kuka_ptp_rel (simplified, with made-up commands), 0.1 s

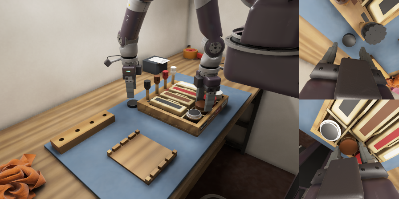R joints -38 48 38 110 0 -17 -16, 251 -43 882, 1 1 -100, 81 -59 0, 58. L joints -16 73 17 54 0 36 -127, 540 54 885, -1 0 -100, -60 80 1, 71. Torso joints 871. Base. Camera -7 579 1276, 56 -66 -50, -77 -64 -2

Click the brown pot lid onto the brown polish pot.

R: PTP_REL {A1 -0.02, A2 -0.13, A3 -0.03, A4 0.09, A5 -0.01, A6 0.07, A7 0.03}
R: GRIP(69.0)
L: PTP_REL {A1 -0.03, A2 0.12, A3 -0.07, A4 -0.14, A5 -0.01, A6 0.08, A7 0.04}
